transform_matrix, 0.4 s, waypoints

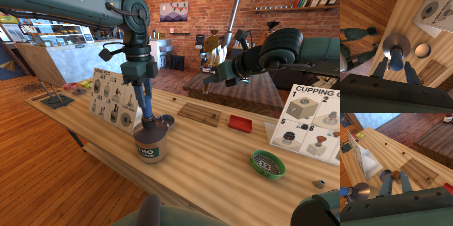R 510 -218 310, 76 28 -58, 34 -94 0, 22. L 446 22 284, -1 -2 -100, 93 -37 0, 46. Base. Head -8 37. Camera 115 -12 471, 79 -11 -60, -14 -99 0
right matrix: 0.550 0.338 0.764 0.510 0.196 -0.941 0.275 -0.218 0.812 -0.001 -0.584 0.310; gripper: 0.022
left matrix: 0.366 0.931 -0.008 0.446 0.930 -0.366 -0.015 0.022 -0.017 -0.002 -1.000 0.284; gripper: 0.046
base: 0.000 0.000 0.000
head: -0.138 0.649

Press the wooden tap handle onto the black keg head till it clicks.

right gripper: 0.010
left matrix: 0.366 0.931 0.001 0.446 0.931 -0.366 -0.008 0.023 -0.007 0.004 -1.000 0.282; gripper: 0.024
